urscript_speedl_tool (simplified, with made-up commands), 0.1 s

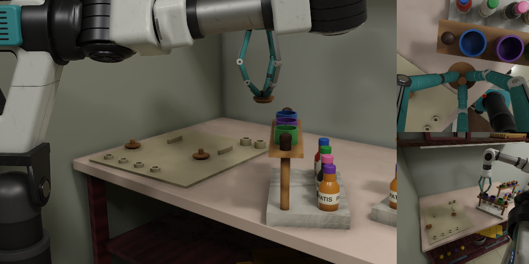R 143 232 1207, 0 100 0, -51 0 -86, 9, tips 0 -13 199, 9 5 200, -9 5 200. Base. Camera 467, -1 26 97, 100 3 0

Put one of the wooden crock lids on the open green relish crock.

speedl(in_tool([0.161, 0.165, -0.039, 0.00, 0.01, 0.16]), a=5)
rq_move(255)
set_thumb([0.000, 0.000, 0.000])
set_index([0.000, 0.000, 0.000])
set_middle([0.000, 0.000, 0.000])
set_base([0.000, 0.000, 0.00])
